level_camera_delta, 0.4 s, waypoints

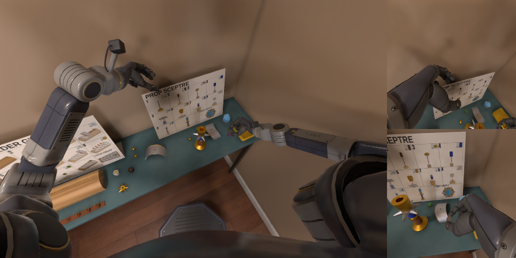R 183 650 394, -61 80 -3, -4 0 100, 4, tips 15 32 124, 16 58 125, 6 45 63, -10 42 56, -22 41 52. L -142 365 426, 66 71 25, 36 -1 -93, 54, tips 15 -12 124, 24 -81 126, 6 -82 125, -10 -40 66, -21 -39 59. Base. Camera 1573, 0 85 53, 100 0 0

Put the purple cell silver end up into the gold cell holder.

R435435502500499501496t501511496i502489496m500500500r499501499l501500500 L500500500500500500501t500500500i500500500m500500500r500500500l501501499 B500500500
